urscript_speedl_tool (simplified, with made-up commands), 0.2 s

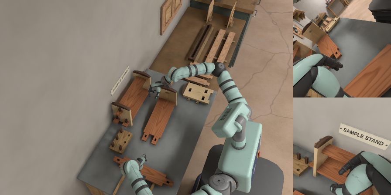R 5 1312 1003, -21 87 -44, -90 0 44, 14, tips 13 21 104, 12 58 106, 5 36 62. L -64 1442 599, 0 100 0, -42 0 -91, 81, tips 13 10 103, 18 -85 105, 3 -90 105. Base. Camera 2363, -2 80 60, 100 3 0

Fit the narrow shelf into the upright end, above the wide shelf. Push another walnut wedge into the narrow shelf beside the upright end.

right: speedl(in_tool([0.155, 0.010, 0.179, 0.05, -0.05, -0.01]), a=5)
right: rq_move(211)
right: set_thumb([0.000, 0.000, 0.000])
right: set_index([0.000, 0.000, 0.000])
right: set_middle([0.000, 0.000, 0.000])
left: speedl(in_tool([-0.008, -0.014, 0.115, 0.00, 0.00, 0.00]), a=5)
left: rq_move(0)
left: set_thumb([0.000, 0.000, 0.000])
left: set_index([0.000, 0.000, 0.000])
left: set_middle([0.000, 0.000, 0.000])
set_base([0.000, 0.000, 0.00])
